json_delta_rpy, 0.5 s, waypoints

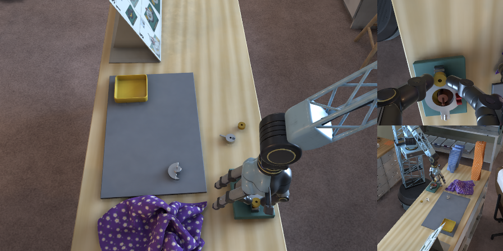R 664 36 71, 0 0 -100, 89 45 0, 19, tips 0 -22 175, 30 102 173, 0 20 178, -30 102 174. Camera 583 498 952, 33 -51 -80, -83 -56 2

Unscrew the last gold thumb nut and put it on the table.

{"arm": {"position": {"x": -0.5, "y": -0.1, "z": 0.1}, "rotation": {"roll": -0.1, "pitch": 0.2, "yaw": 55.2}, "grip": 0.03, "thumb": {"thumb_x": 0.0, "thumb_y": 7.1, "thumb_z": -3.0}, "index": {"index_x": 0.0, "index_y": -7.5, "index_z": 2.9}, "middle": {"middle_x": 0.0, "middle_y": -13.2, "middle_z": -5.3}, "ring": {"ring_x": 0.0, "ring_y": -3.7, "ring_z": 1.6}}}
